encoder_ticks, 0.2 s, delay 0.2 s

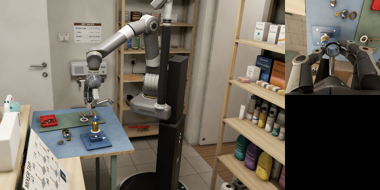R joints -96 8 -40 116 -15 66 78, 298 378 246, 6 0 -100, 75 -66 4, 40, tips 0 -32 175, 30 27 177, 0 31 178, -30 103 174. Torso joints 773. Base. Camera -563 1661 834, 37 -87 -33, -91 -40 5
950,2144,1594,3364,1883,2794,2940,40,0,-32,175,30,27,177,0,31,178,-30,103,174,773,0,0,2048

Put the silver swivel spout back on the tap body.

970,2147,1675,3355,1863,2830,2987,26,0,-4,165,30,5,170,0,7,170,-30,109,169,773,0,0,2048
